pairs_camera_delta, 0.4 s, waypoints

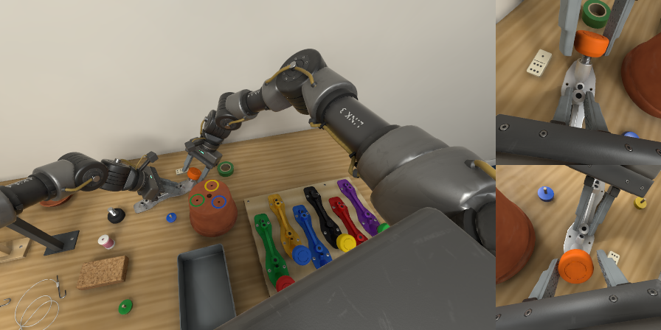R -193 32 752, -49 76 42, -81 -58 9, 58. L -255 79 745, 55 25 80, 52 65 -56, 19. Base. Camera 624, 0 -65 -76

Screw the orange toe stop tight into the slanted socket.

R: position x=+0 y=+0 z=+0 rotation rx=+0.0 ry=-0.5 rz=-0.2 grip=-15 | L: position x=+0 y=+0 z=+0 rotation rx=-0.1 ry=-0.1 rz=+0.1 grip=-11 | base forward=+0 left=+0 turn_left=+0.0
